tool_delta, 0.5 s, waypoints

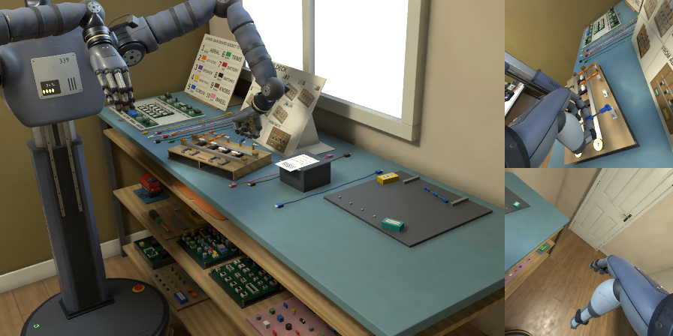R -339 376 1326, 0 100 0, 53 0 -85, 96, tips 15 -12 123, 21 106 124, 4 106 125, -13 107 122, -28 104 102. L -45 650 1750, -4 100 4, 82 5 -56, 0, tips 17 -36 106, 19 -55 108, 7 -45 64, -10 -42 58, -22 -41 52. Base. Camera 1544, -2 40 92, 100 5 0

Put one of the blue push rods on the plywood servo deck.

R500500500t500500500 L494499522500499515501t501496498i501505497m500500501r500500500l500500500 B500500500
